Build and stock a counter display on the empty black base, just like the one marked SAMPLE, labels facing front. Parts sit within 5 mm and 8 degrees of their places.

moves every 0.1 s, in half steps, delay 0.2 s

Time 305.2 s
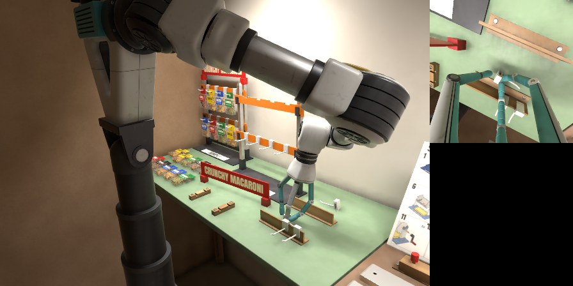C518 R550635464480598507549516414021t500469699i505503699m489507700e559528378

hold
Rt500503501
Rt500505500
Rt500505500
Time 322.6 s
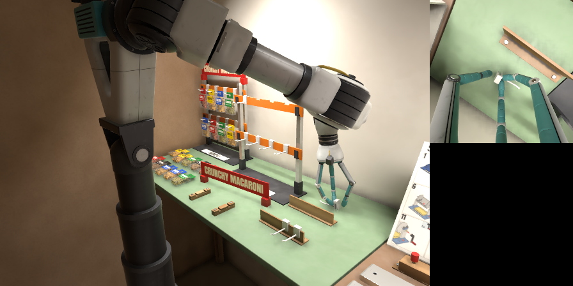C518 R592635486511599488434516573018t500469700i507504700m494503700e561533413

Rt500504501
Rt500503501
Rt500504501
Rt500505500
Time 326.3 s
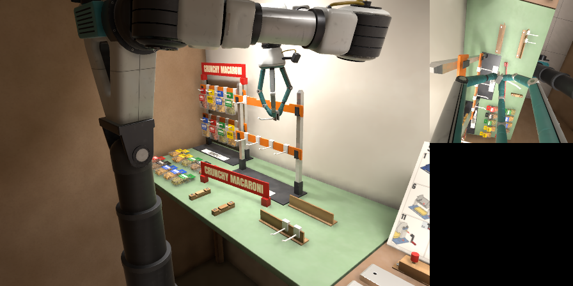C518 R542557502502600498407501462008t500483700i506503700m494504700e571498422

R472442652
R484450641501488501500
R494462618
R500476594
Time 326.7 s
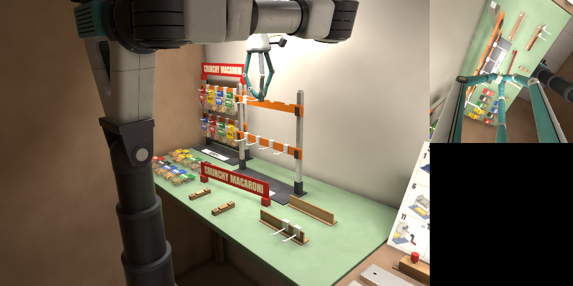C518 R535546526500600498419499442008t500483700i506503700m494504700e564490445

R502496569
R506512551
R508524534
R507528522
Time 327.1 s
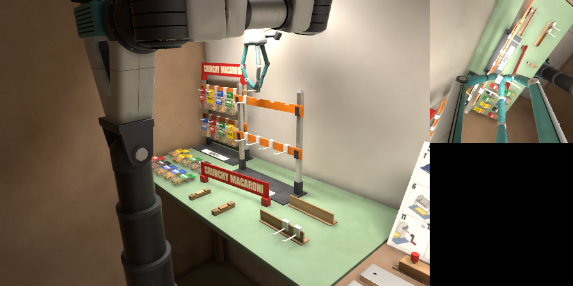C518 R534542543499600498420498440008t500483700i506503700m494504700e556486459

R505522512
hold
R499504501501500499500
hold
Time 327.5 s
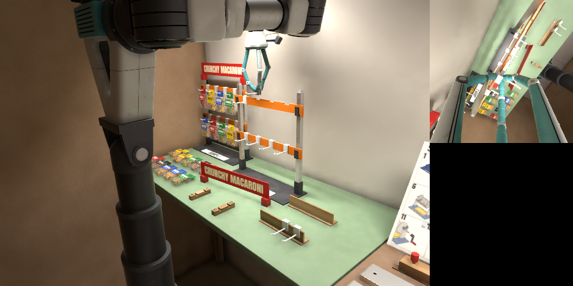C518 R536546547499600499420499440008t500483700i506503700m494504700e554487462

hold
hold
R492506500500502497500
R487512499498504496500
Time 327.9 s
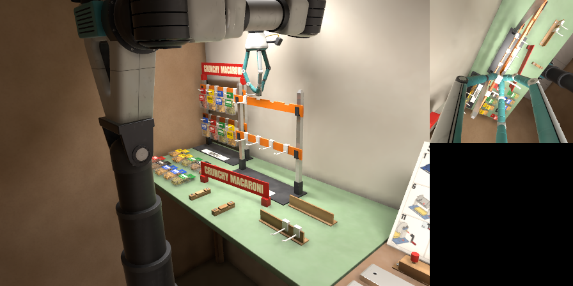C518 R536547547500600499420499440008t500483700i506503700m494504700e554487462

R487518499
R492518500
R494524500
R497530500
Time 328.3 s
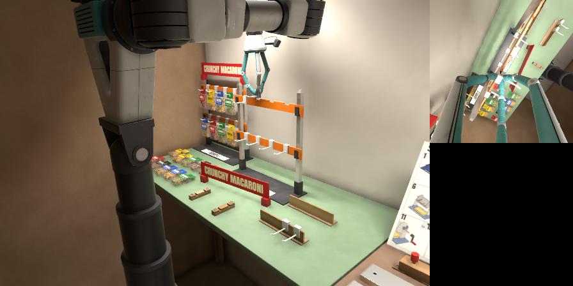C518 R535549547501600499419500441008t500483700i506503700m494504700e554488462

R496536499
R497536500
R496526499
hold
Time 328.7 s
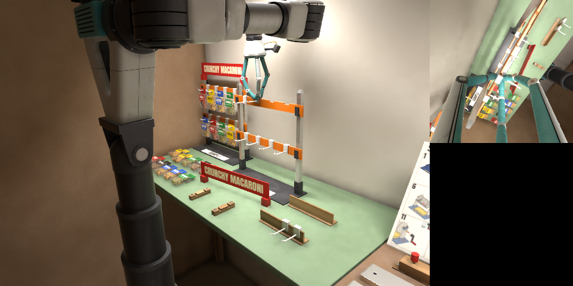C518 R535554547501600498419500441008t500483700i506503700m494504700e554490462

R497504500
hold
hold
hold
Rt500496499i503502499m497502499
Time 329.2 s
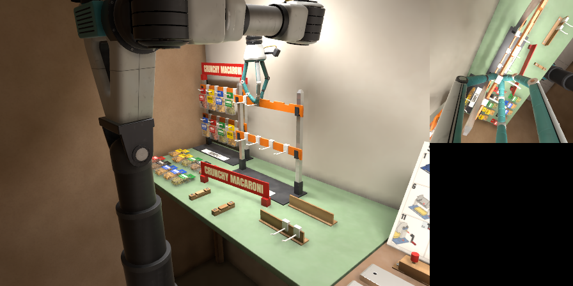C518 R535557547501600499419500441008t500483700i506503700m494504700e554492462

Rt500497499
Rt500497499i503502499m497502499
Rt500495500i505502500m495502500
Rt500494500i505503500m495503500
Rt500494500i505503500m495503500
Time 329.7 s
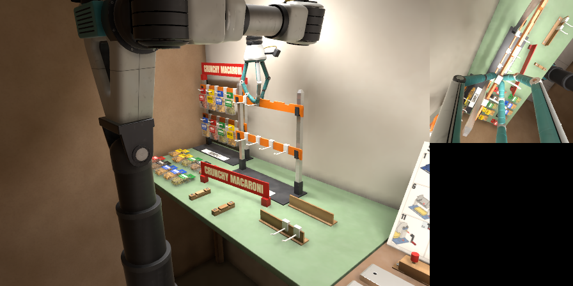C518 R535557547501600498419500441014t500479699i509505699m492505699e554492462

Rt500494500i505503501m495503501
Rt500495500m496502501
hold
Ri501501500
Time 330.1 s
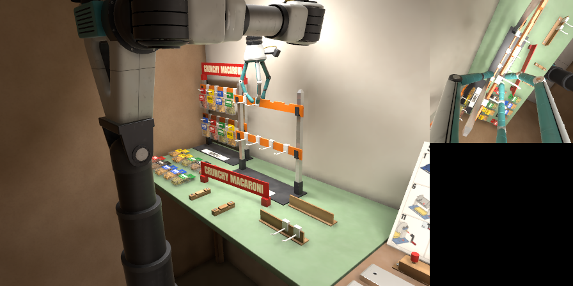C518 R535557547501600498419500441029t500471699i515508699m486509699e554492462

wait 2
R494474500
R493450499
R493430496
R491426492
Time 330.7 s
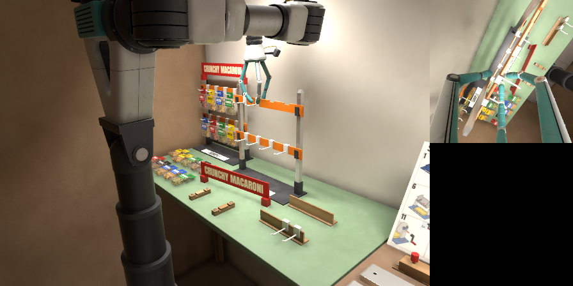C518 R535556547501600498419500441035t500468700i517510700m483510700e554492462

R495434485
R496450475
R499470459
R501486439
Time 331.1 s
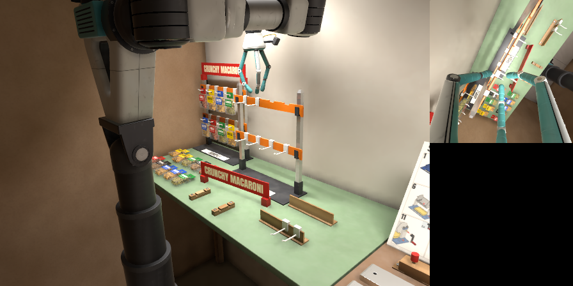C518 R535546546502600499419501441035t500468700i517510700m483510700e554486461

R504502412501500499500
R506516388
R508534368501498499500
R509550358
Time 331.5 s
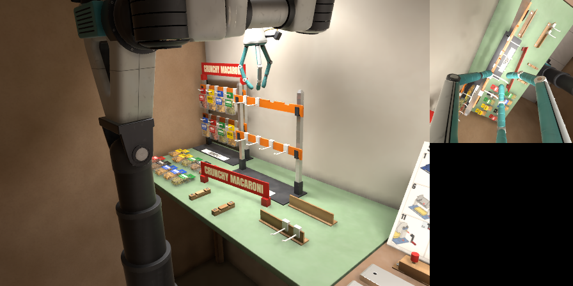C518 R535543538502600499419501441035t500468700i517510700m483510700e559486455

R507570357
R508582359
R505592362499500501500
R505594365
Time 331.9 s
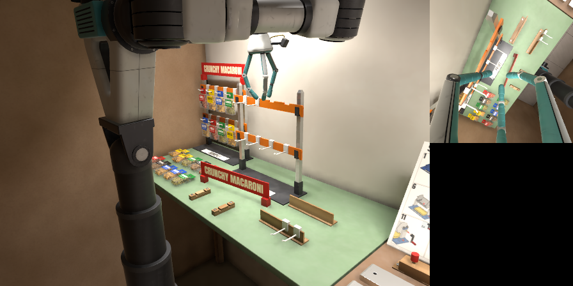C518 R537549517503600501420503441035t500468700i517510700m483510700e568491435

R505598368500498500500
R505600371
R506606374500498500500
R506608376
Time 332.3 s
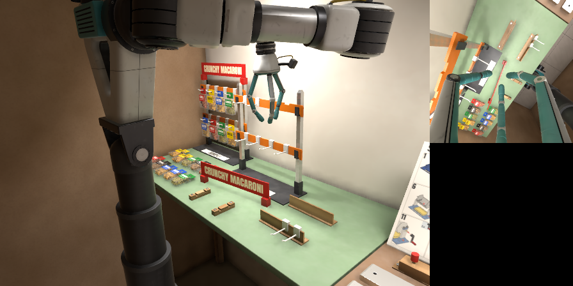C518 R539564495503600501420503441035t500468700i517510700m483510700e572499414

R505614381
R505618386501500501500
R505622392
R504624396
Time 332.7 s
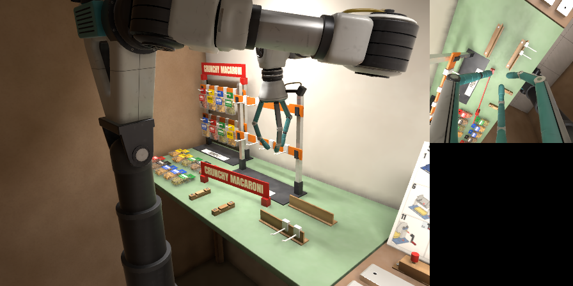C518 R541582476503600501420503440035t500468700i517510700m483510700e570506393

R502616408501498499500
R503608419
R502596438e479508446
R503588454e484512464
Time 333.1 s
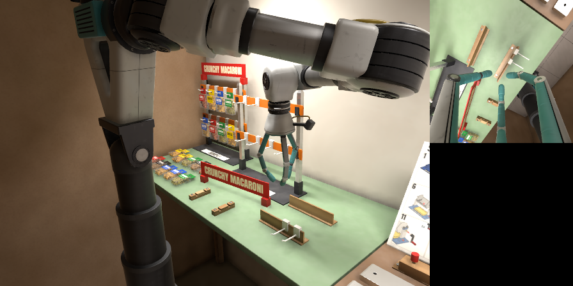C518 R542601459502600502420503440035t500468700i517510700m483510700e565511375

R501574474e489514482
R499558486
R497536495
hold
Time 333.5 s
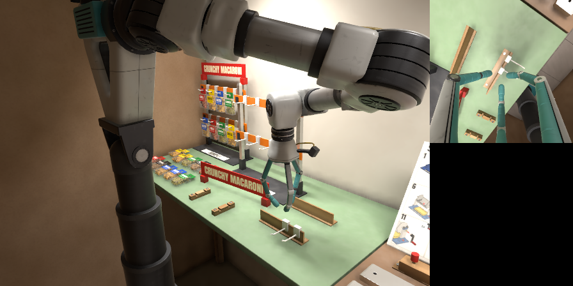C518 R543616451502600502421503439035t500468700i517510700m483510700e563513369

R497506500
hold
hold
hold
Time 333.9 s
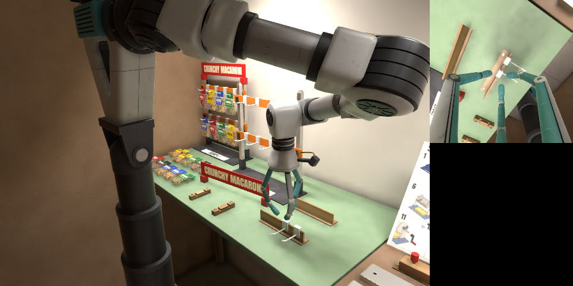C518 R543621450503600502421503439035t500468700i517510700m483510700e562515370

R496512499
R496526499
R496536499
R497538500
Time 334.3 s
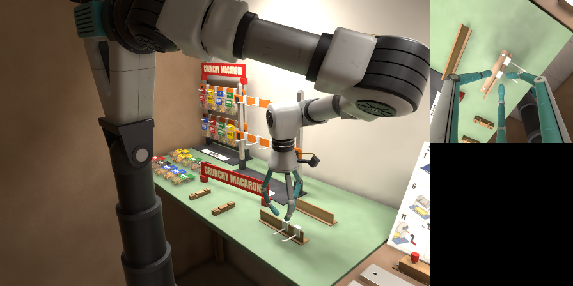C518 R543622450503600502421503439035t500468700i517510700m483510700e562515370

R497536500
R497530500
R497518500
hold
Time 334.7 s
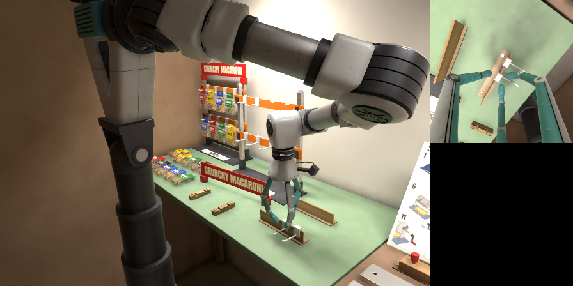C518 R543628450503600502421503439035t500468700i517510700m483510700e562518371

hold
R497500500
hold
hold
Ri497498501m503498501
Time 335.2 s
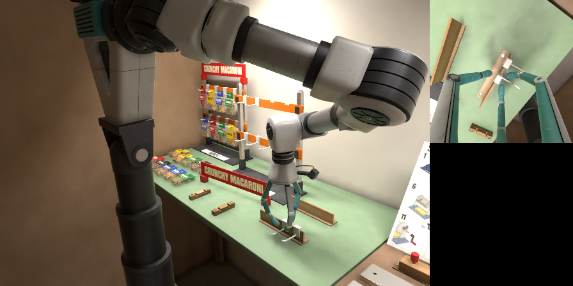C518 R543630450503600502421503439035t500468700i517510700m483510700e561519371

hold
Ri496498500m504498500
Ri495497500m505497500
Ri495497499m505497499
Ri495497499m505497499
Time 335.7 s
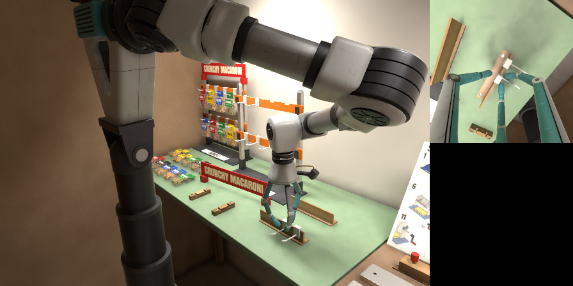C518 R543630450503600502421503439030t500468700i514508701m486508701e561519371

Ri495497499m505497499
hold
hold
hold
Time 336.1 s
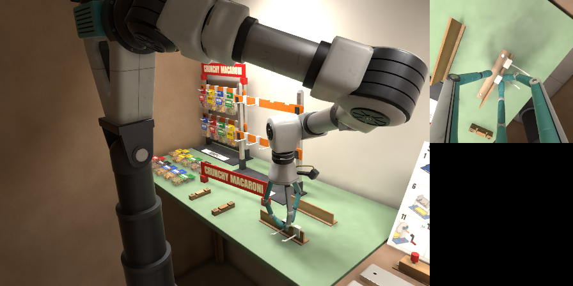C518 R543630450503600502421503439020t500468700i508505700m493504700e561519371

Rt500504501
Rt500503501
Rt500504501
Rt500505500
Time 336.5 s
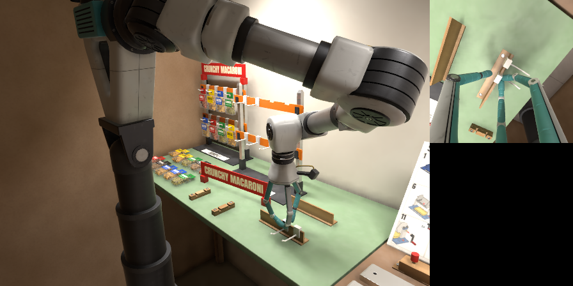C518 R543630450503600502421503439017t500469700i506504700m494503700e561519371

Rt500506500
Rt500506500
Rt500506500
Rt500506499
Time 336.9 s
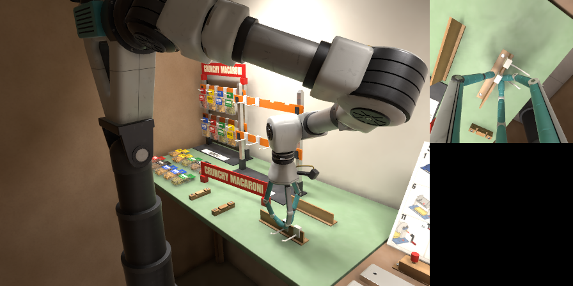C518 R543630450503600502421503439012t500476700i506504700m494503700e561519371

Rt500507499
Rt500508498i498499500
Rt500509498i498498500
Rt500509497i497497499m501498499
Rt500509497i497496498m501497499
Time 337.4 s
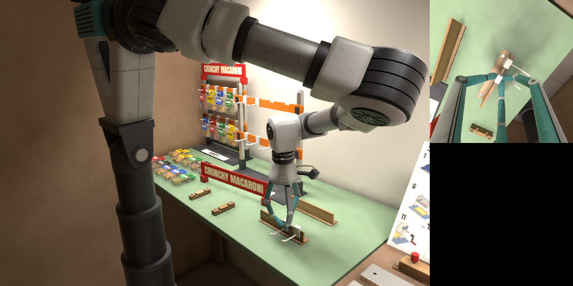C518 R543630450503600502421504439009t500482700i506504700m494504700e561519371

Rm501496499
R496496499
R497484500
R497466500
R497442503
R499422504
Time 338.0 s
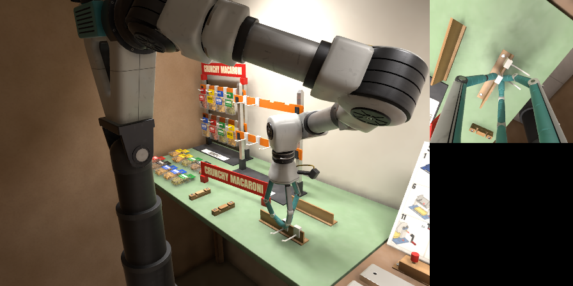C518 R543629450503600502421503439008t500483700i505504700m494504700e561519371

R498412514
R497408527e513466504
R498402547
R499394564
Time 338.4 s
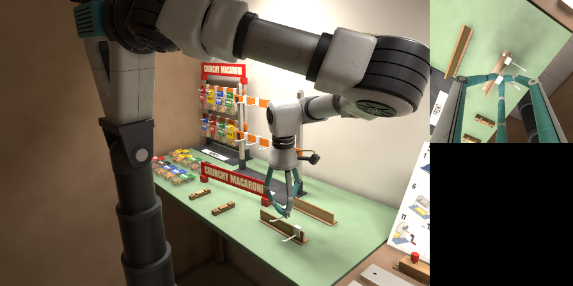C518 R543618451503600503421504439008t500483700i505505700m494504700e562515369

R500382581
R498372592
R497368602
R496368606e528468598
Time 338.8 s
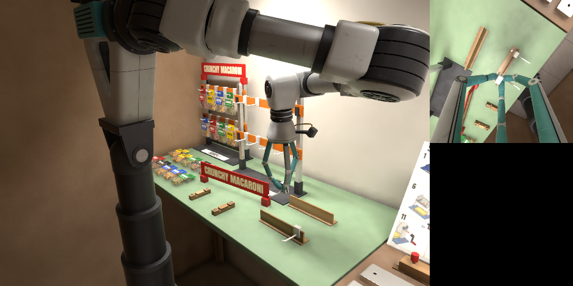C518 R544602461503600503421504439008t500483700i505505700m494504700e565511375

R498372611499502501500e526462606
R499374615e521460612
R500378618e515458615
R498378622e510452618
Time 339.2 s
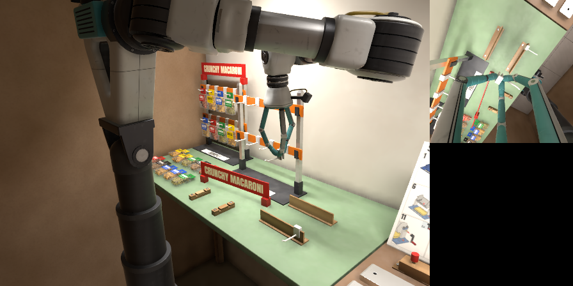C518 R544581478502600502420503440008t500483700i505505700m494504700e570506391

R497382623
R499382625
R497390629
R498398632
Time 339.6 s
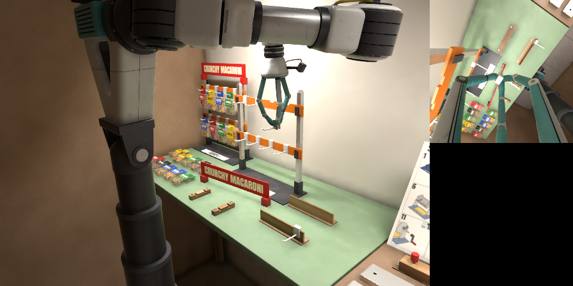C518 R544563497502600502420503440008t500483700i505505700m494504700e572499410

R496412628
R497428618
R498448598
R501468576
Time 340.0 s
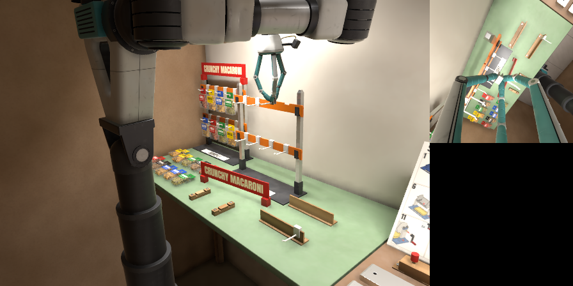C518 R544547517502600501420502440008t500483700i505505700m494504700e569491431

R503490556
R507508541
R507522528
R508526518
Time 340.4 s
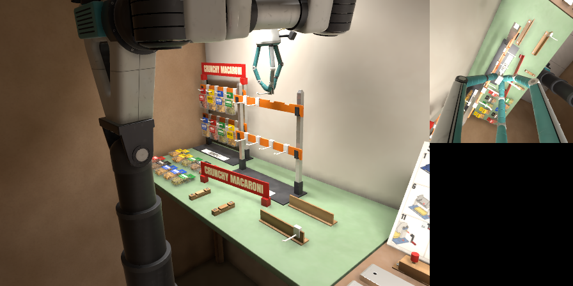C518 R545543530502600501420502440008t500483700i505505700m494504700e565487443

R505520510
hold
hold
R496500502
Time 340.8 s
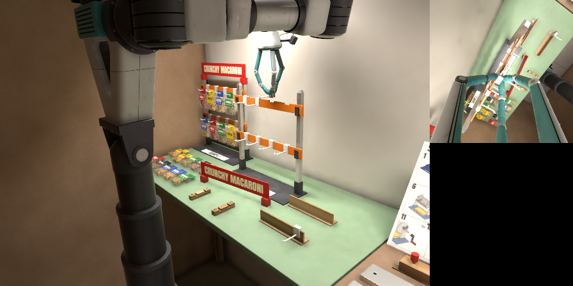C518 R547547533502600502420502440008t500483700i505505700m494504700e564488446

hold
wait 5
R496502502497496503500
R496506502496494507500
R497514500496494507500
